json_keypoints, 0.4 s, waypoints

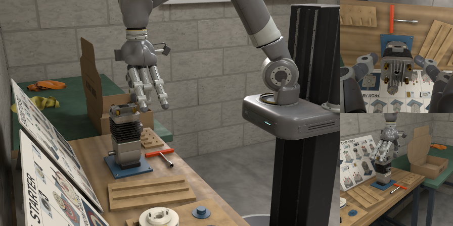R 596 47 1052, 1 2 -100, -2 100 2, 75, tips 0 -50 176, 30 125 157, 0 48 178, -30 124 157. Base. Camera 899 1035 1364, -35 -88 -33, -92 38 -2
{"arm": {"points": [594.4, 45.4, 1171.8, 596.4, -0.1, 1051.1, 594.9, 94.6, 1052.5], "thumb": [0.0, -50.1, 176.0], "index": [30.3, 124.9, 156.8], "middle": [0.0, 47.9, 178.0], "ring": [-30.3, 124.3, 156.7]}, "base": [0.0, 0.0, 0.000]}

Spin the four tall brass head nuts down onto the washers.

{"arm": {"points": [656.7, 34.3, 1169.8, 657.2, -10.5, 1049.0, 656.2, 83.3, 1050.6], "thumb": [0.0, -49.6, 176.2], "index": [30.3, 125.1, 157.0], "middle": [0.0, 47.0, 178.0]}}
